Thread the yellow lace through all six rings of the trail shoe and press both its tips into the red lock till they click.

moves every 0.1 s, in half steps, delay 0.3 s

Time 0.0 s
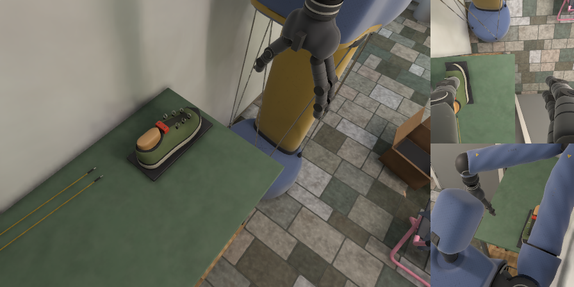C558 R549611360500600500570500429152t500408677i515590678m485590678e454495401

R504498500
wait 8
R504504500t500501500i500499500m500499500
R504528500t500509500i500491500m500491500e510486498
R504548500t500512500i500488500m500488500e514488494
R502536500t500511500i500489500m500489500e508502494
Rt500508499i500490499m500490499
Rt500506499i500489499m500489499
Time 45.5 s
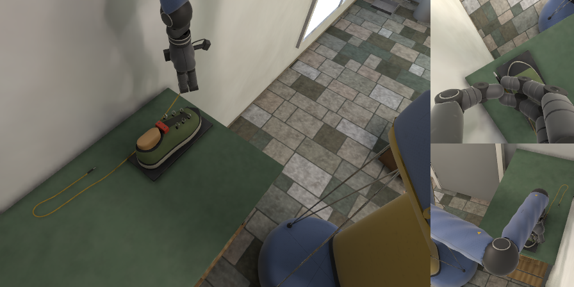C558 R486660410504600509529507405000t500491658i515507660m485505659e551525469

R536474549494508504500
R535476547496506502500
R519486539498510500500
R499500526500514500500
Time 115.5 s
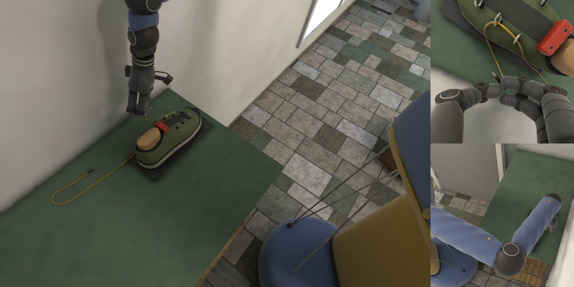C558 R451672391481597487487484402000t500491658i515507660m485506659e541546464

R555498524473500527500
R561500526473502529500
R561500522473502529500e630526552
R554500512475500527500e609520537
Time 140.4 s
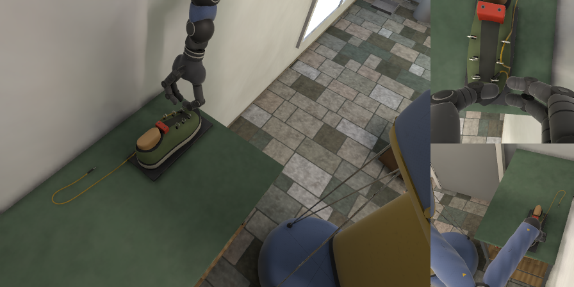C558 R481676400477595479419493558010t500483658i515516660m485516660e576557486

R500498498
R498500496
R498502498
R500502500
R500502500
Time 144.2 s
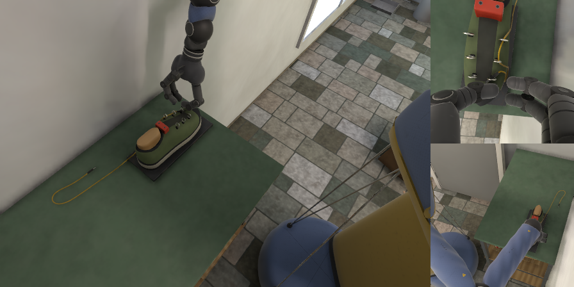C558 R480676401476595478417492555010t500483658i515516660m485516660e577558487

R506492494503430532500
R508496492503430534500
R506496488501430534500
R504496490501432536500e520498507
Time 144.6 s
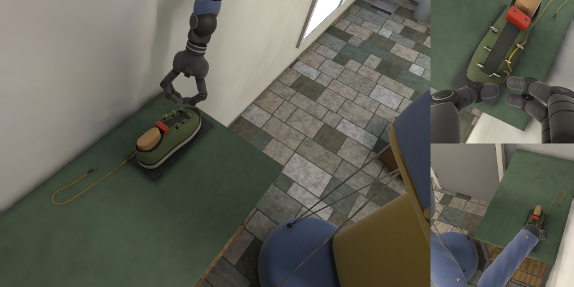C558 R481674401473591468404477516010t500483658i515516660m485516660e585556490

R506498490503434538500
R506498490505436542500
R508500488505438544500
R506500490503438546500
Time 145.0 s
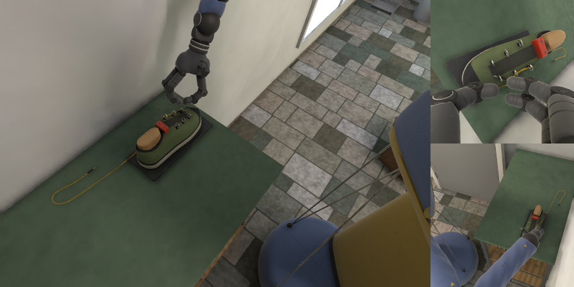C558 R482674399471584455418454466010t500483658i515516660m485516660e591557492

R504504490503438546500
R500508492503448540500
R498510494503460534500t500503500i500496500m500496500
R500506496501476520500t500502500i500499500m500499500
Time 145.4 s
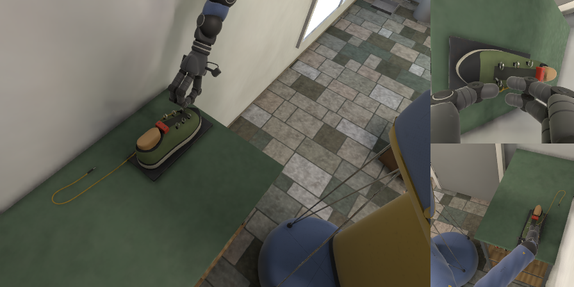C558 R483674397470576443462435434010t500483658i515516660m485516660e595558493

Rt500505499i500497499m500497499
Rt500501500i500499500m500499500
Rt500503499i500497499m500497499
Rt500499500i500499500m500499500
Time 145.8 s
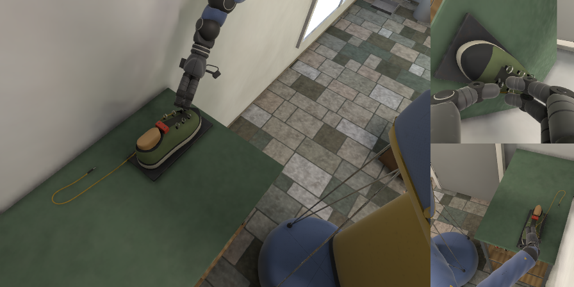C558 R482676396471570435501432426007t500485658i515514660m485514660e594559493

Rt500503499i500497499m500497499
Rt500500501i500499500m500499500
Rt500503499i500498499m500497499
Rt500498501i500501501m500501501
hold
R502498498500502502500
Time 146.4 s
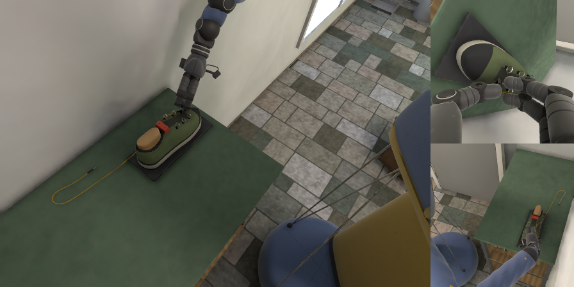C558 R482676396471570435501432427000t500489657i515511659m485510659e594559493

R502500496502508500500
R502504494506514498500e498494500
R502506494506516498500
R500504494506516500500
R502504494504512500500
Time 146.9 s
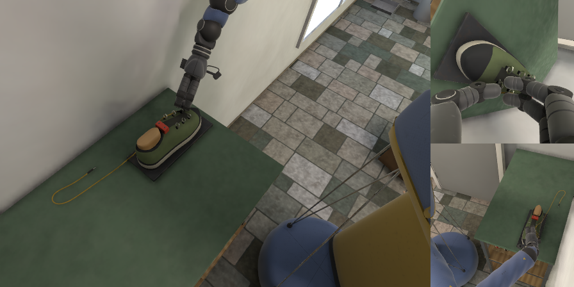C558 R482676396469571437498433426003t500486658i515512660m485512660e595560493

R500504496502508500500
R500504496502504500500
R500504496
hold
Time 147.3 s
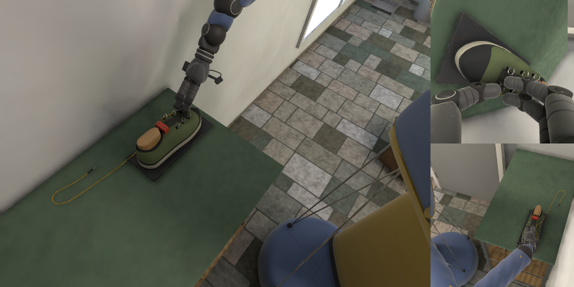C558 R482678395463573443490436424003t500486658i515512660m485512660e595559493

hold
R502502498494488510500t500499501
R502502500489476518500t500499502i500500501
R500502500489472522500
R498502498489470522500t500498502
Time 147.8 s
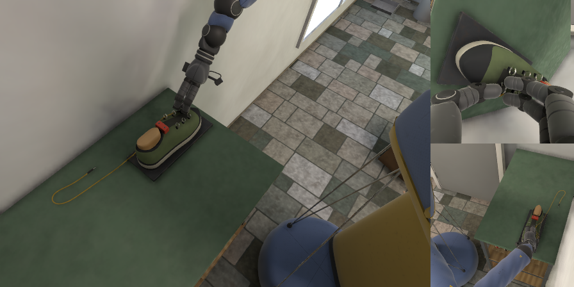C558 R482679395462574444489436424002t500487658i515512660m485512660e595559493

R498502498491466518500t500498502
R498500498494466514500
R496500498494476506500
R496500500496486500500t500496503
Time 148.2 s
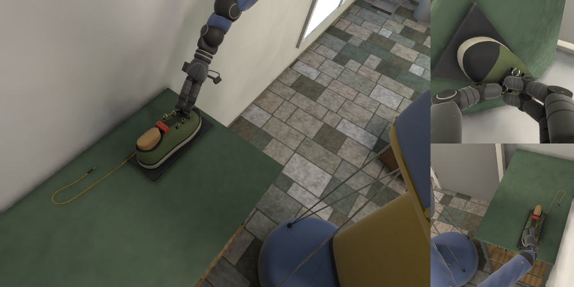C558 R482679396465565432512431428002t500488658i515512661m485512660e595561493

R498498500498492500500
Rt500494504
Rt500494504
Rt500493504
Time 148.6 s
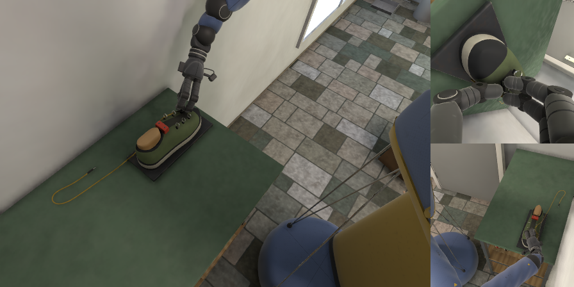C558 R481679396475560424528430435000t500489657i515512661m485512660e591562491

Rt500493504
R498500498
Rt500493504
hold
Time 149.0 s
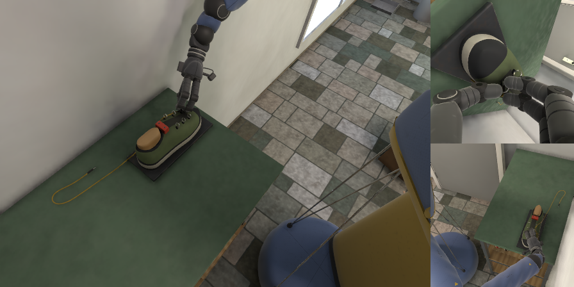C558 R481679396476560424529429435001t500488658i515512661m485512660e590562491

Rt500493504
Rt500493504
Rt500493505
R502502498t500493505
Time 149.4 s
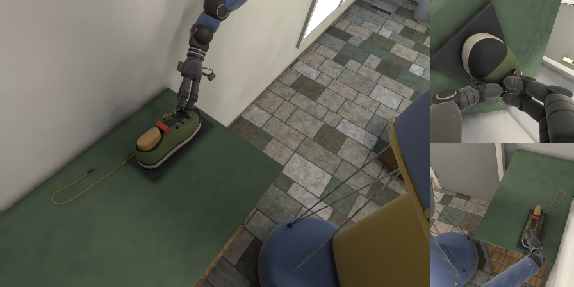C558 R481679396476560424529430435002t500487658i515512661m485512660e590562491

Rt500496504i500498499m500499500
Rt500503501i500494499m500495500
Rt500504501
Rt500504501i500496500
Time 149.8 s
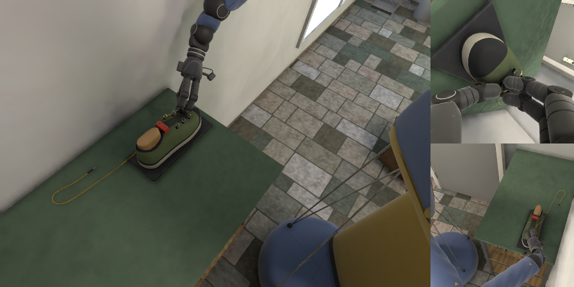C558 R481679396476560424529430435003t500487658i515512661m485512660e590562491

Rt500499500i500499500m500499500
Rt500501499i500499499m500499499
hold
Rt500502499i500498499m500498499
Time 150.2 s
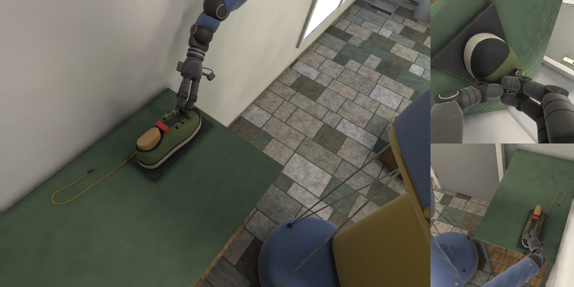C558 R481680397476560424529430435000t500490658i515507660m485507660e590562491

R504498496
hold
R504498498504502496500
R506498498508504492500
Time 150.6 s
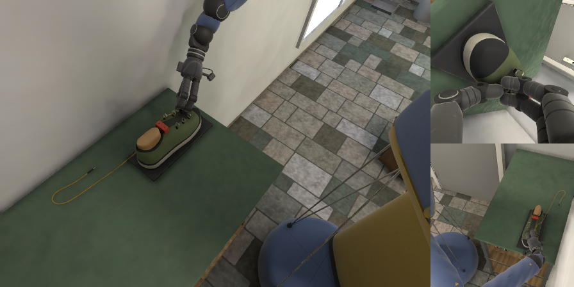C558 R481680396476560424529430435000t500490657i515507659m485507659e590562491

R506498498512506490500
R506498500512508488500
R506496500512508490500
R508498500512508492500
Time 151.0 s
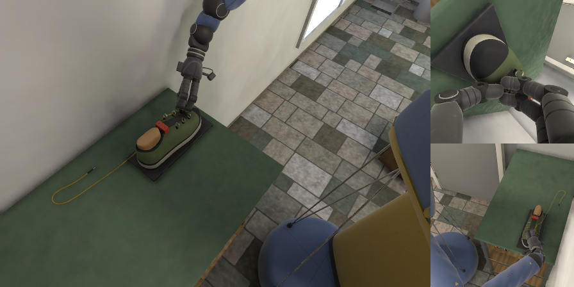C558 R481680396477563426526431433000t500491657i515507659m485506659e590561491

R508498500512508492500
R510498500512508490500
R510498500508506494500
R508498500504502498500
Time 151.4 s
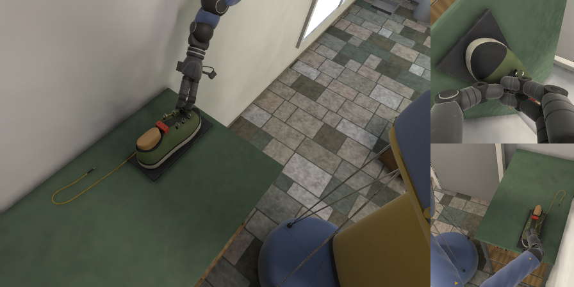C558 R482680397477571433517436426000t500491657i515507659m485506659e589560491

hold
R508500498
hold
R508500498500502502500
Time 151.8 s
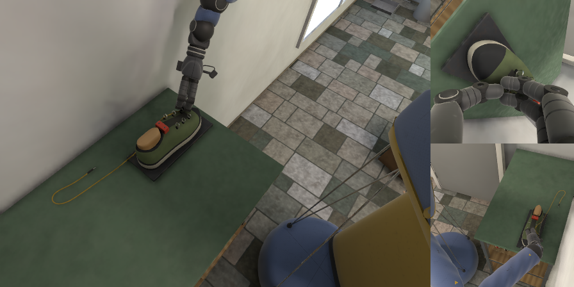C558 R482679397477576439511439421000t500491657i515507659m485506659e589559491

R508498500500504508500
R508496502498508510500e526500509
R510496502498512510500e528500509
R510498500498514506500
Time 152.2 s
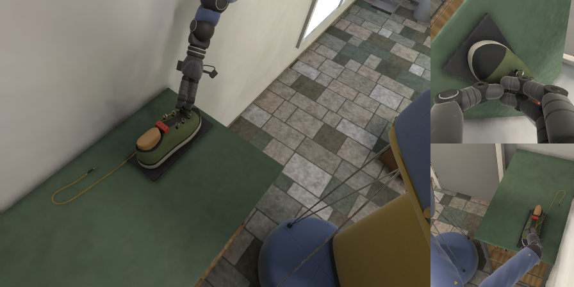C558 R482679397476576439511440421000t500491657i515507659m485506659e589559491

R510498500498514504500
R506498500502512502500
R506498500506510498500
R506498500506508496500
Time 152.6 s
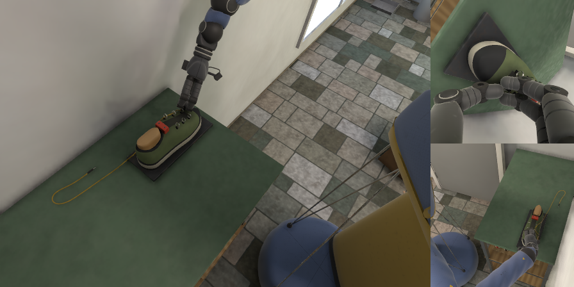C558 R483679398467573440508439421000t500491657i515507659m485506659e595559493

R508496500506508496500
R506496500506504496500
hold
hold
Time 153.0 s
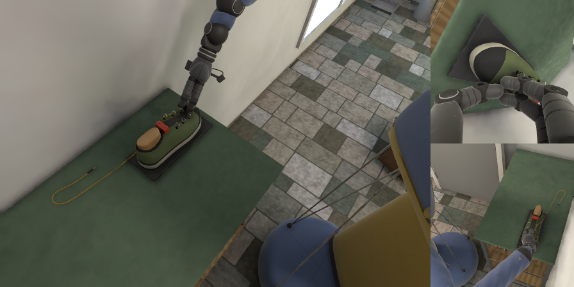C558 R484680399463575445501441419000t500491657i515507659m485506659e597558494

hold
R504496498508504496500
R506494498514506492500
R506492496518506491500
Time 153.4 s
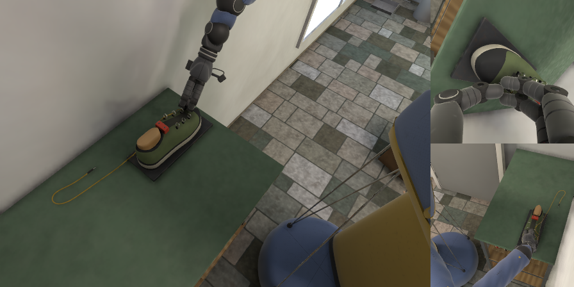C558 R485680399464577448499443418000t500491657i515507659m485506659e597558494

R506494496518506491500
R504494498518508491500
R506494498516508489500
R506494496512506488500
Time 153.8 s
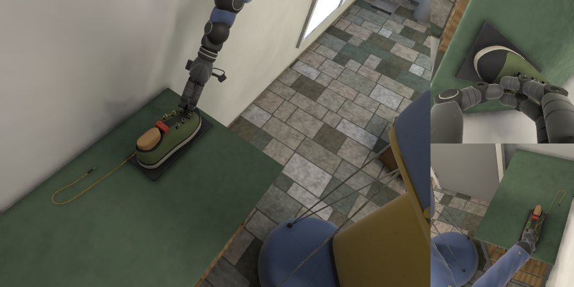C558 R486679399466583456493451413000t500491657i515507659m485506659e594557493

R506494496508506488500
R506494498508506488500
R506494498508506488500
R506496496506506488500
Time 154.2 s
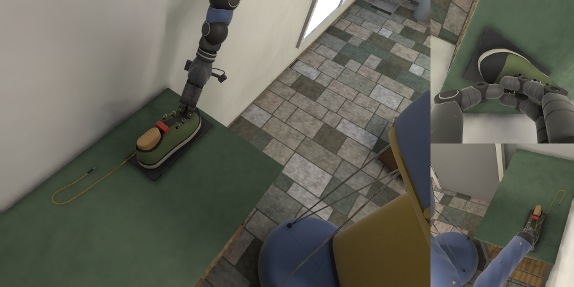C558 R486679400470589467485461409000t500491657i515507659m485506659e588556491

R506496498506506488500
R506494498506506490500e472488489
R504492498504506490500
R504492498504506492500
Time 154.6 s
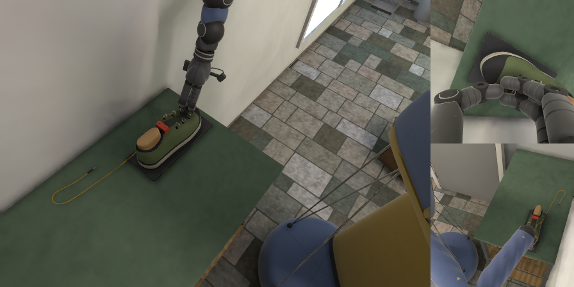C558 R488678400476593472478467408000t500491657i515507659m485506659e583555489

R506494498502506492500
R506494498502506492500
R506494498502506494500
hold
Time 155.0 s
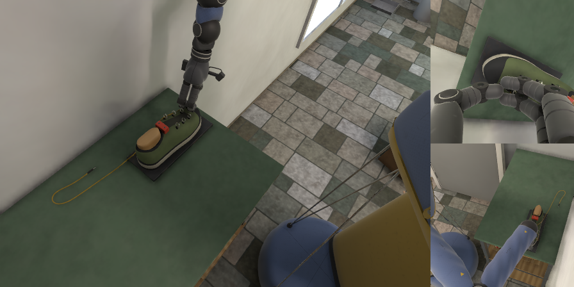C558 R488678400482595476471472408000t500491657i515507659m485506659e578553487

R502496498500500498500
hold
hold
R504496500506486500500
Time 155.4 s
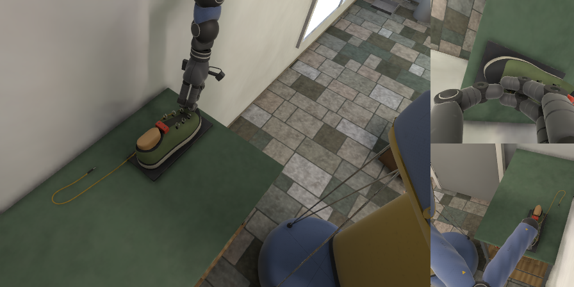C558 R489677400485596478467474409000t500491657i515507659m485506659e576552486

R508496504512468502500
R510496506516458503500
R512496506516452503500
R512494506516446501500
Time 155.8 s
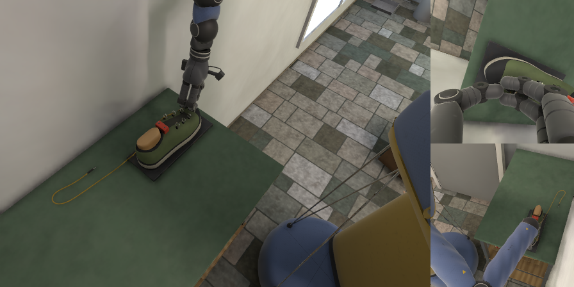C558 R490677400486597479471475408000t500491657i515507659m485506659e575552486

R512494506518442497500e462482485
R512494506518440497500e459478479
R512494504518440497500
R512496506518440497500
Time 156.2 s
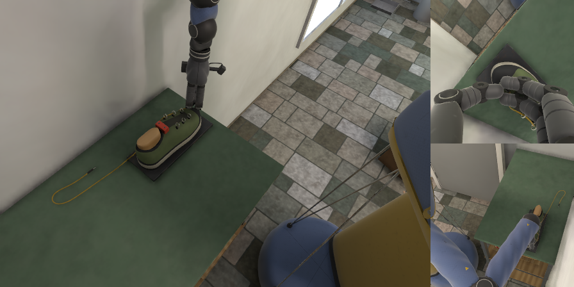C558 R492677403491599485506486401000t500491657i515506659m485506659e571550484

R512498506516442497500
R508496502510464496500
R504496498
hold
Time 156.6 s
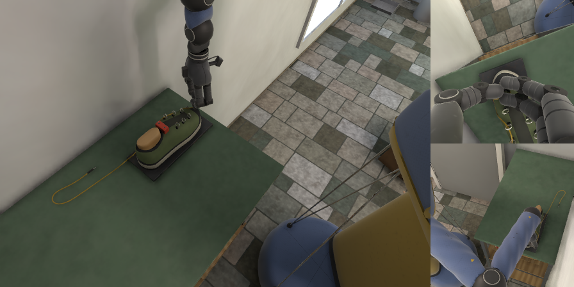C558 R494676405498600496550497413000t500491657i515506659m485506659e563546480

hold
hold
hold
R502486504500504500500
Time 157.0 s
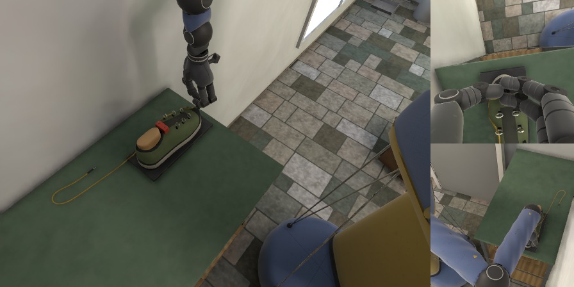C558 R495676405500600500563500422000t500491657i515506659m485506659e560546478

R502474514500506500500
R503466518500510500500
R505460520502512500500e522482513
R505452522502514500500
R503442522500518500500
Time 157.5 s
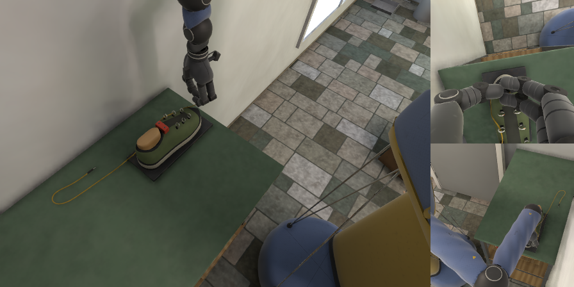C558 R495674407500600500561500421000t500491657i515506659m485506659e562545479

R503432520500522500500
R503422516500524498500
R504410506500528498500e516470505
R504404496502530498500e510466502
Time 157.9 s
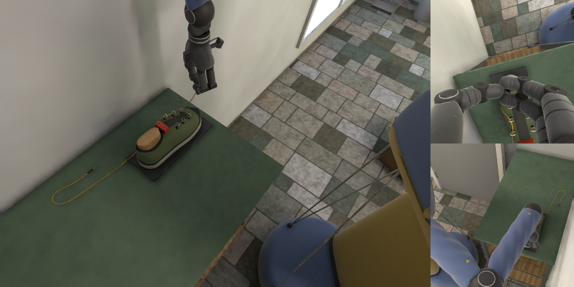C558 R495664412500600500552500414000t500491657i515506659m485506659e568541482

R503400480502530500500e504464498
R503402466500530498500e492466492
R504412450500532498500e477466483
R502428434500534498500t500502499e463454473
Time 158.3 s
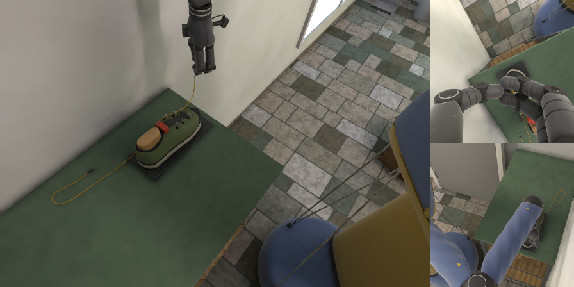C558 R496645414499600500533500406000t500491657i515506659m485506659e573534484

R501456414500534498500i500498499m500498499e447438458
R497478398500534498500t500503499e436418444
R496488390500534498500i500497499e428416432
R494492390500532498500t500503499m500497499e426442432
